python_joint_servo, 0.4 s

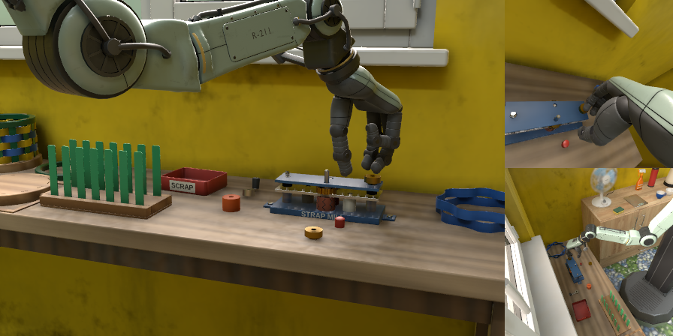R joints 43 20 83 -7 -67 11, 550 -434 102, 0 1 -100, 60 -80 -1, 35, tips 19 29 149, 31 83 150, 8 83 150, -13 48 79. Torso joints 698. Camera -351 -340 304, 97 9 -23, 9 -100 0
arm.servo_j([0.744, 0.351, 1.443, -0.114, -1.165, 0.200])
arm.gripper.move(0.035)
arm.move_thumb(0.019, 0.029, 0.149)
arm.move_index(0.031, 0.083, 0.150)
arm.move_middle(0.008, 0.083, 0.150)
arm.move_ring(-0.013, 0.048, 0.079)
torso.move(0.698)

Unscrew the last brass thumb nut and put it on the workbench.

arm.servo_j([0.692, 0.463, 1.230, -0.295, -1.120, 0.511])
arm.move_thumb(0.019, 0.028, 0.149)
arm.move_middle(0.008, 0.084, 0.150)
arm.move_ring(-0.013, 0.049, 0.079)
